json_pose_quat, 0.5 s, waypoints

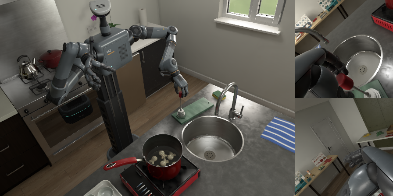R 510 -380 1585, 89 25 -37, 29 -96 5, 96, tips 17 -13 122, 29 106 123, 6 107 125, -18 107 121. L 530 157 1141, -1 0 -100, -99 14 1, 36, tips 16 -20 123, 26 -73 124, 6 -73 124, -13 -40 67. Base. Camera 1239 -839 2100, -57 54 -62, 75 66 -11
{"right": {"position": [0.510, -0.380, 1.585], "rotation": [0.061, -0.818, -0.134, -0.556], "gripper": 0.096, "thumb": [0.017, -0.013, 0.122], "index": [0.029, 0.106, 0.123], "middle": [0.006, 0.107, 0.125], "ring": [-0.018, 0.107, 0.121]}, "left": {"position": [0.530, 0.157, 1.141], "rotation": [0.003, 0.656, -0.755, -0.004], "gripper": 0.036, "thumb": [0.016, -0.020, 0.123], "index": [0.026, -0.073, 0.124], "middle": [0.006, -0.073, 0.124], "ring": [-0.013, -0.040, 0.067]}, "base": [0.000, 0.000, 0.000]}

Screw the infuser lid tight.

{"right": {"position": [0.512, -0.382, 1.584]}, "left": {"position": [0.533, 0.156, 1.142], "rotation": [-0.001, 0.885, -0.465, -0.004], "gripper": 0.030, "thumb": [0.016, -0.024, 0.123], "index": [0.026, -0.070, 0.124], "middle": [0.006, -0.070, 0.124]}}
